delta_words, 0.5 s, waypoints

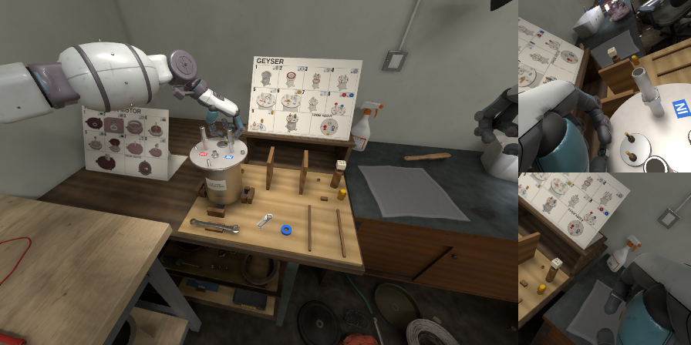R 472 211 328, -1 100 0, -1 0 100, 11, tips 24 36 133, 26 80 136, 9 54 93. L -115 355 625, -1 100 0, -98 -1 -18, 4, tips 16 -39 133, 35 -72 136, 9 -55 87. Base. Head 11 40. Camera 581, 0 64 77, 100 0 0

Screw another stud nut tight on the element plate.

R right 0 open 1t500500500m500500499 L right 0 close 4t509493499i493507498m500500500 B500500500
